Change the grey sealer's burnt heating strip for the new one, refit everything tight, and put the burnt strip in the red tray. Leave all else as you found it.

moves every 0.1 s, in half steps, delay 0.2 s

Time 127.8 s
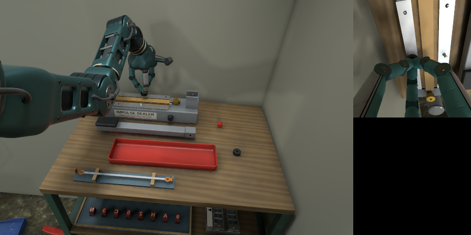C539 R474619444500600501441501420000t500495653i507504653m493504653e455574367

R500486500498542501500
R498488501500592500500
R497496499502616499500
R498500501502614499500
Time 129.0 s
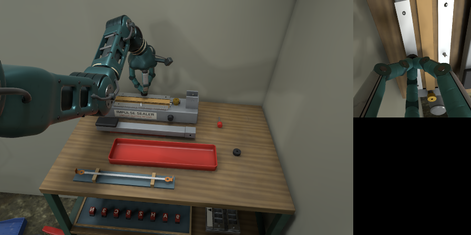C539 R474619444501600501439501421000t500494653i507504653m493504653e455574367

R500488500
R500488500i491495495
hold
hold
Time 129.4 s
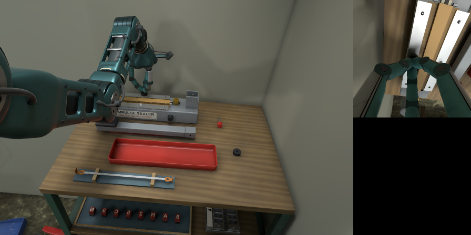C539 R474617444500600499461500408000t500494654i507504653m493504653e457577365

hold
hold
R500502504
Rt500505497i494497497m505497497
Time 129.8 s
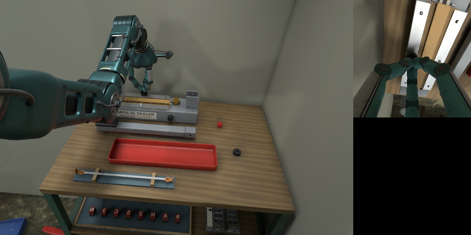C539 R474617444500600500461500408000t500494654i507504653m493504653e457577365

hold
Ri495497497
Rt500505497
hold
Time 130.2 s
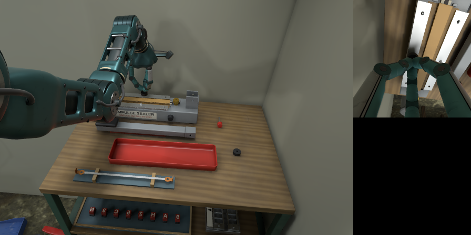C539 R474617444500600500461500408000t500493653i507504653m493504653e458577365

R500500500500502500500t500503497i496498497m504498497
R502496499500504500500t500496499i502501499m498501499
R500494500500504500500t500487500i510506500m491505500
Rt500485500i513507500m488507500
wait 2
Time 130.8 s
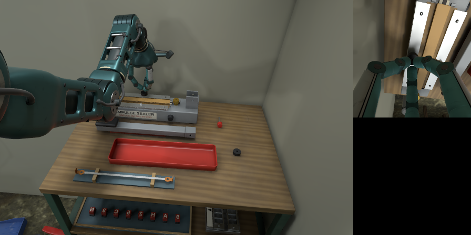C539 R474616444500600500459500409011t500485653i512507653m488507652e457577365

Rt500499500i502501500
hold
Ri499500500
R501500497
Rm501500500
R499500498
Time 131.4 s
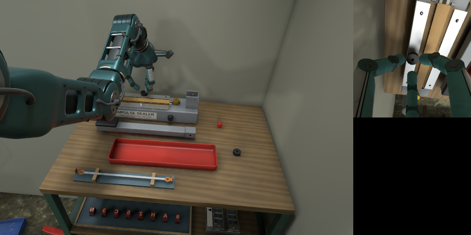C539 R474616444500600500459500409029t500477653i520511653m480511652e457577365

hold
hold
R500514500500502500500
R500526500
R500528500
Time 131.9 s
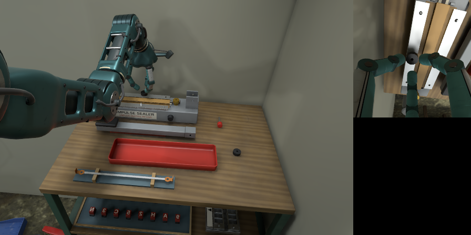C539 R474616444500600500459500409028t500477653i519511653m481511652e457577365

R500522500
R500512500
hold
hold
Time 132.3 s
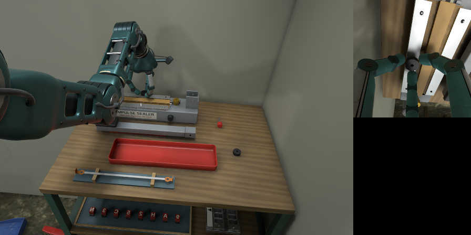C539 R474622444500600500459500409028t500477653i519511653m481511652e457578364

Rt500503500i497498500m502499500
Rt500505500i495497500m504498500
Rt500505500m504498500
Rt500505500i495497500m504498500
Rt500503499i496498498m503498499
Rt500506497i492495495m507496496
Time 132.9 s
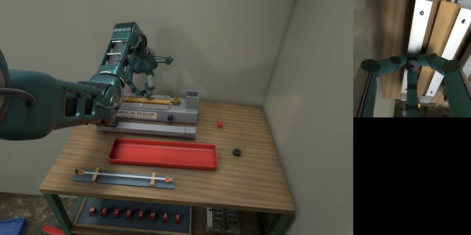C539 R474622444500600500459500409022t500481653i516509653m483510653e457578364

hold
Ri493496496
hold
hold
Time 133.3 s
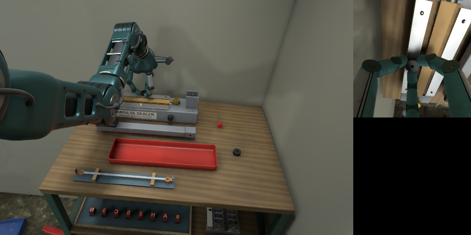C539 R474622444500600500459500409020t500482653i515509652m484509652e457578364

R500496500
R500492500
hold
hold
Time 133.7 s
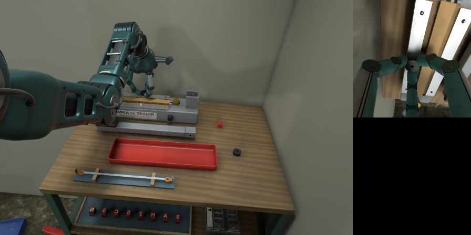C539 R474621444500600500459500409020t500482653i515509652m484509652e457578364

hold
R498482501
R495466498
R481464487
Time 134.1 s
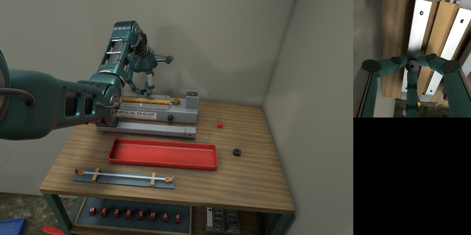C539 R474621444500600500459500409020t500482653i515509652m484509652e457578364

R464474473500498500500
R440484459500496500500
R423492447498496501500
R415502437498496501500
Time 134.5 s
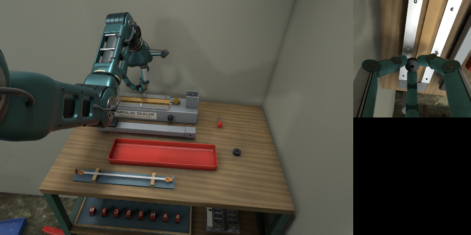C539 R468614440500600501459501409020t500482653i515509652m484509652e455579363

R413508434498496501500
R417514432498496501500
R419520431498494501500
R423528432500494500500
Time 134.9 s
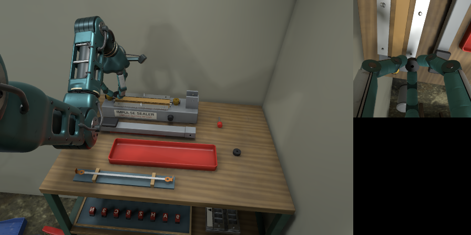C539 R451614427500600500462500407020t500482653i515509652m484509652e447589355

R427534434
R440542444498496501500
R454550457
R470554472
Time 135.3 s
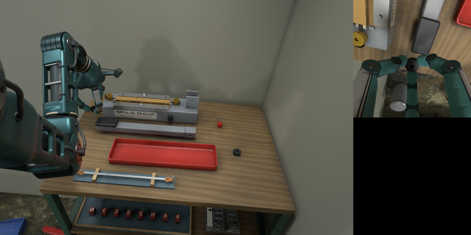C539 R435620414500600501465501406020t500482653i515509652m484509652e440597343

R483550486
R493544494
R498538496
R499532498
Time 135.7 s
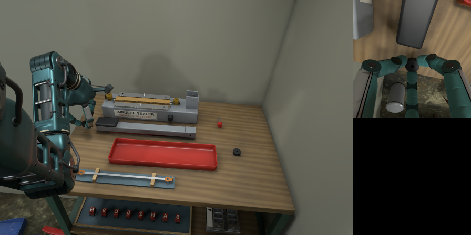C539 R429631408500600500466500406020t500482653i515509652m484509652e438602335

R499528498
R500516500
hold
hold
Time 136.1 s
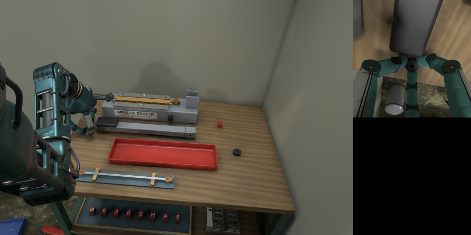C539 R429638408500600500466500406020t500482653i515509652m484509652e438603332

R500500500
Rt500504498i495497498m505498498
Rt500501499i498499499m502499499
Rt500499500i501500500m499500500
Rt500499500i501501500m499501500
Rt500498500i502501500m498501500
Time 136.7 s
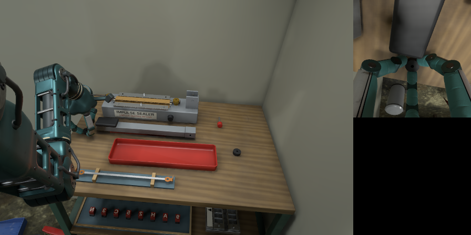C539 R429638408500600500466500406020t500482652i516509653m484509652e439603332

Rt500498500i502501500m498501500
Rt500496500i503502500m497502500
Ri503502500
hold
Rt500499500
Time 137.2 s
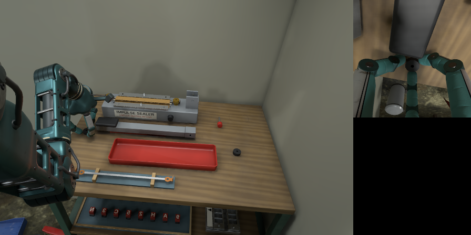C539 R429638408500600500466500406028t500477653i519511653m480511652e439603332

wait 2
R500488500t500496500i504502500m496502500
R500478500
R500482500
hold
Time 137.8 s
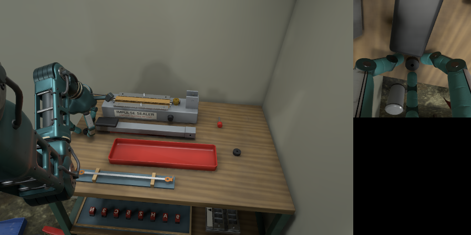C539 R429636408500600500466500406035t500474653i522513653m478513652e438603332

hold
hold
R500496500
R500484500e500484500
R500468500e500466500
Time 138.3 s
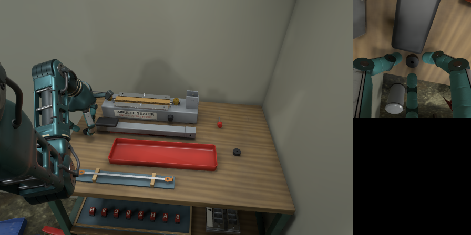C539 R429635408500600500466500406040t500472653i524514653m476514652e438603333

R500454500e500454500
R500446500e499454503
R500446500e499456503
R500456500e500458500
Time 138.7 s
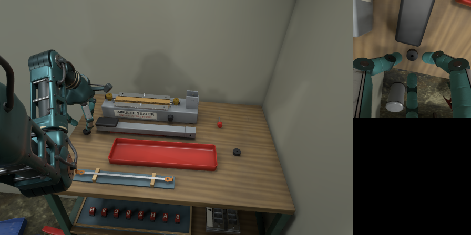C539 R429627408500600500466500406040t500472653i524514653m476514652e438597333

R500460500e499458498
R500460500e499458498
R500466500e501460497
R500482500e502470495
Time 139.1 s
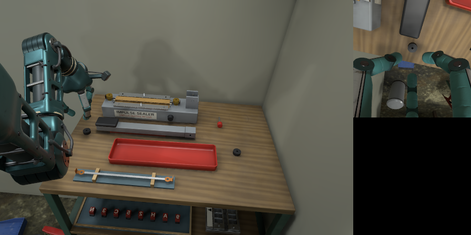C539 R429617408500600500466500406040t500472653i524514653m476514652e438588333

hold
hold
hold
hold
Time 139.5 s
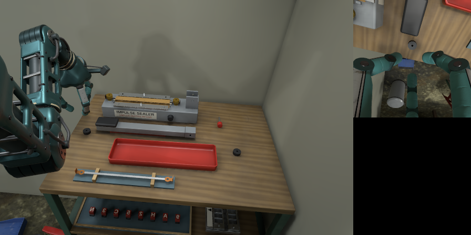C539 R429614408500600500466500406040t500472653i524514653m476514652e438582332

R508496503500508500500
R516494506500518500500
R525494511501528502500
R531494515503536501500
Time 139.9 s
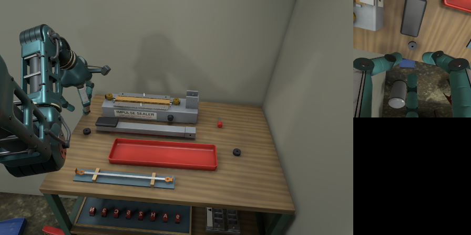C539 R430614408500600500463500407040t500472653i524514653m476514652e438582333

R531492515503538501500
R531490515501538502500
R533492514500538500500
R533494514500540500500
